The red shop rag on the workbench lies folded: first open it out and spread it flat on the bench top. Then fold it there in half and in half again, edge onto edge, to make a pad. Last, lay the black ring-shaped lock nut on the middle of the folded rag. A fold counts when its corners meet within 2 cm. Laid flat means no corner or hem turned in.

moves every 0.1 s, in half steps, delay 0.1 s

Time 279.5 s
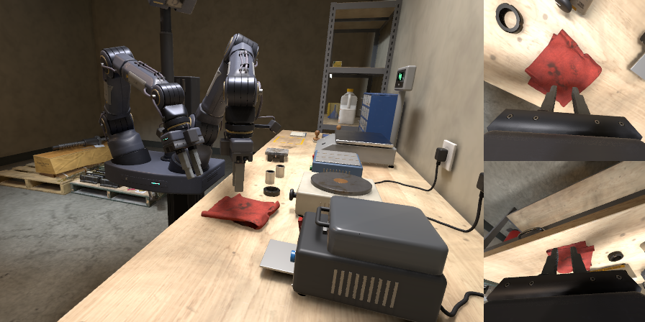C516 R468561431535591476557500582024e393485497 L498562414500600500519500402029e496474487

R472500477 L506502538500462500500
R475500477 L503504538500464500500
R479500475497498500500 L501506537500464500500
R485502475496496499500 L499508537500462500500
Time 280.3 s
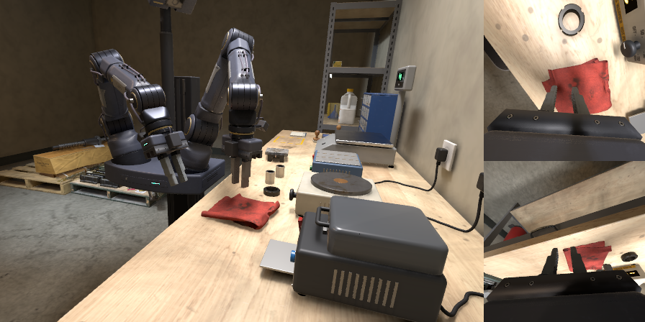C516 R460563419539589475552501585029e387489490 L499566430500600500572500430026e493468499

R495504476493492496500 L494512530500466500500
R495502482494494497500 L495510523500472500500
R498502490497496497500 L496506519500482500500
L498502511500492500500
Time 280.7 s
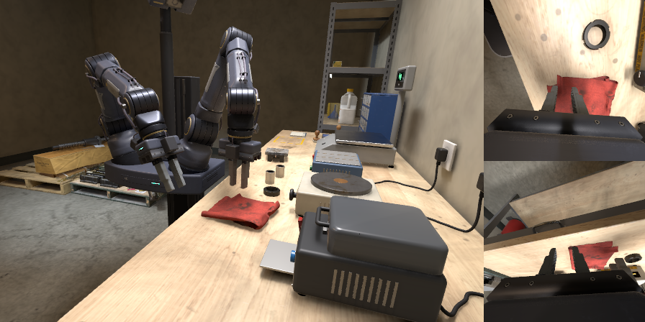C516 R460564414542587473548504588031e385492487 L498569435500600500586500449026e492467501

R500498500
hold
L499498501500500500500
R497498503 L499500504500498500497
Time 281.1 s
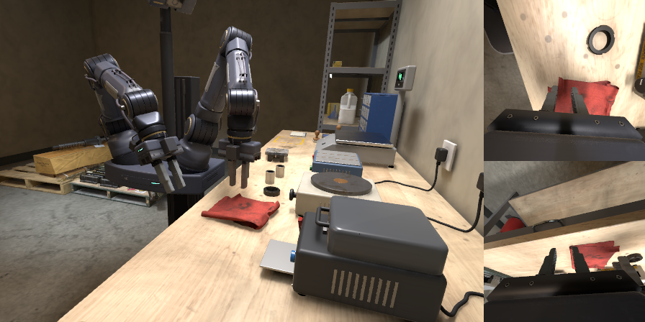C516 R460564413543586473547504588031e386492487 L498569436500600500587500451026e492467501

L499510507500496500500
L500522511500496500500
L502528510500496500500
L502528507
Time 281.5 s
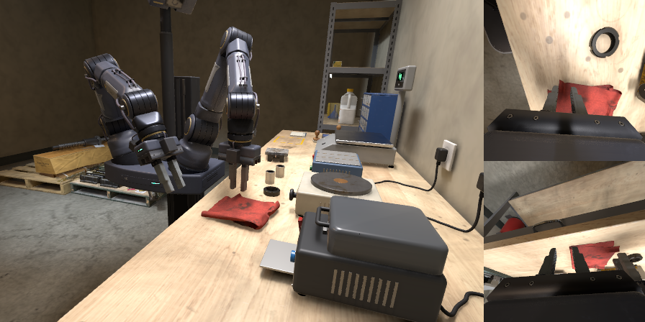C516 R460564413543586473547504588031e385492487 L499573437500600500588500453023e492467500

L500526506
L499522504
hold
L499502501
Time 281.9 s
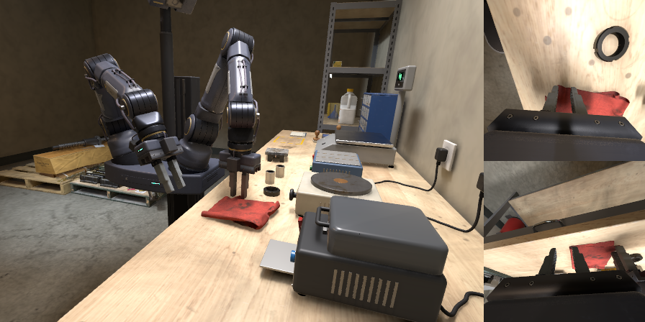C516 R460564413543586473547504588031e385492487 L499578438500600500588500453023e493468498

hold
L497498503500500500476
hold
hold
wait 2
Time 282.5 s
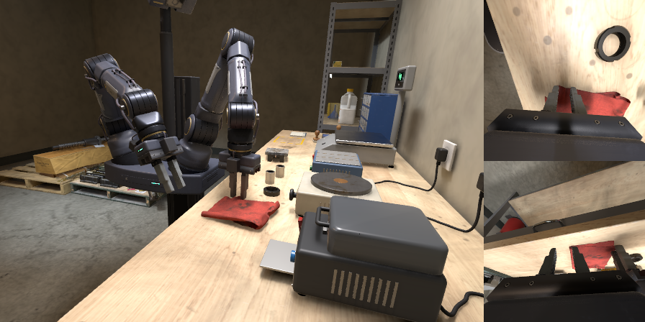C516 R460564413543586473547504588031e385492487 L499578438500600500589500453015e493469497

hold
hold
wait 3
L494488497500498500500
L486478492500494500500
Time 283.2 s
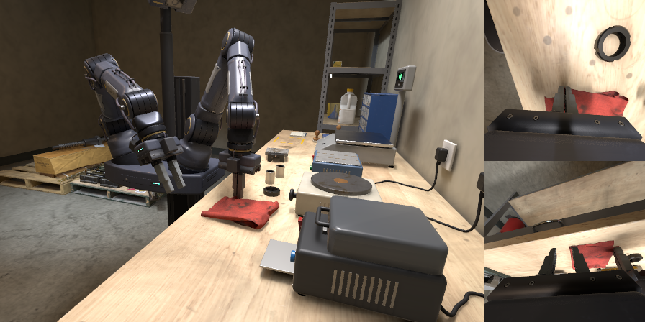C516 R460564413543586473547504588031e385492487 L498578438500600500589500454002e493468498

L480484489500488500500
L478494491500484500500
L481504491500486500500
L484510494500490500500
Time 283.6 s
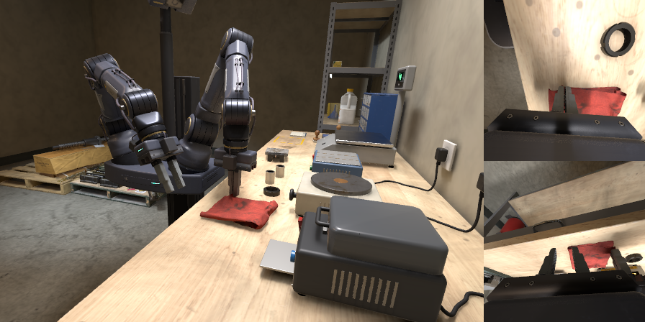C516 R460564413543586473547504588031e385492487 L495576435500600500592500462002e493469496

L491508497
hold
hold
L492498503
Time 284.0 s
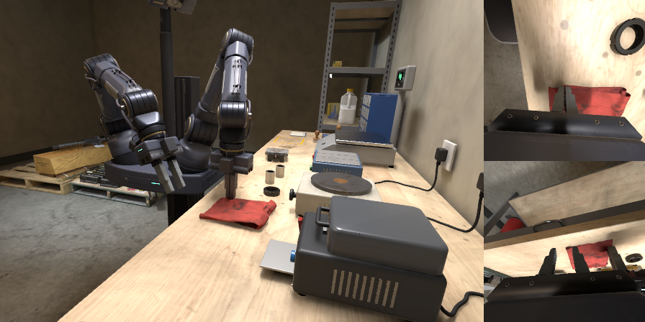C516 R460564413543586473547504588031e385492487 L493577434500600500594500465002e493469495

L489498503499498499520
L492498503
L496498504500500500500
L497498503
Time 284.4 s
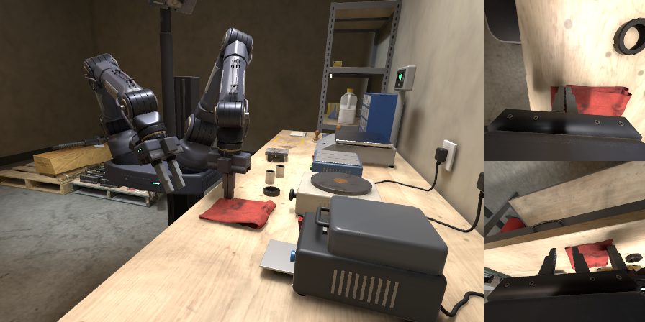C516 R460564413543586473547504588031e385492487 L492577434500600500594500465005e492469495

hold
hold
L499496501
L499482501
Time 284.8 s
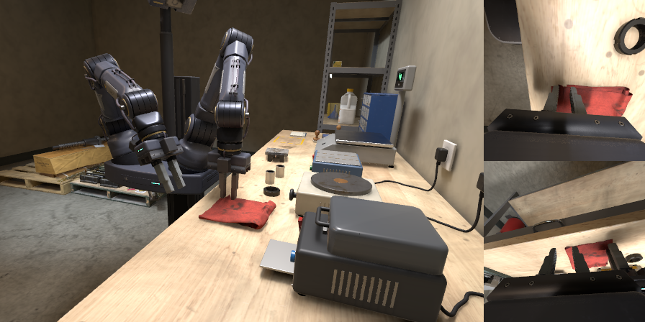C516 R460564413543586473547504588031e385492487 L492577434500600500594500465022e492469495

L499470501500498500500
L497472500500490500500
L494480497500480500505
L491486495500472500500
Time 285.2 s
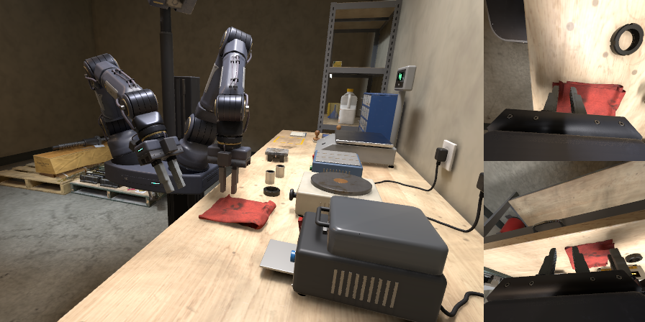C516 R460564413543586473547504588031e385492487 L491572434500600500595500470022e492468497

L491490495500470500507
L490494496500472500500
L491494497500476500503
L494494497499480499500
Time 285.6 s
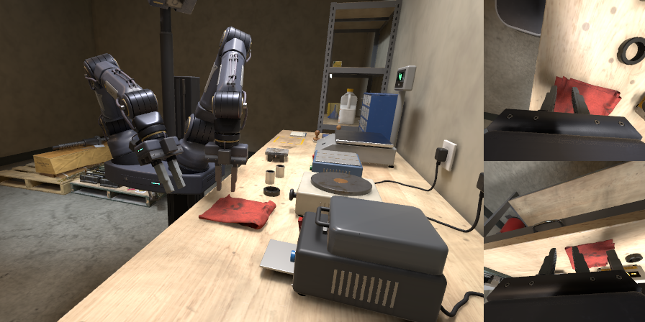C516 R460564413543586473547504588031e385492487 L490571432500600500600500490030e491468497

L496496499499482499500
L497496500500470500500
L499498501500450500500
L499498501500424500500
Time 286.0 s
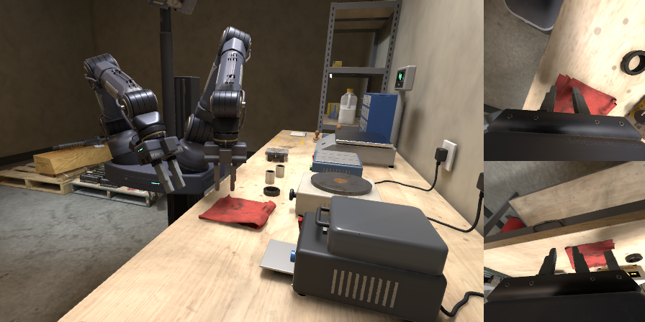C516 R460564413543586473547504588031e385492487 L489570432500600500599500517030e491468497

L497498503500402500500
L499498501500394500500
L500498503500394500500
L500498503499410499500
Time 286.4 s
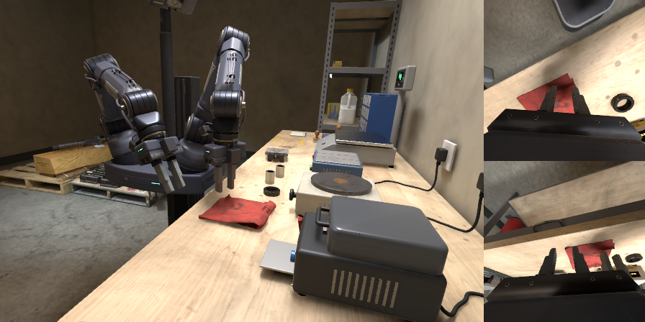C516 R460564413543586473547504588031e385492487 L489570432500600501567500574030e490467496

L497498503499436499500
L497498503500466500500
hold
hold
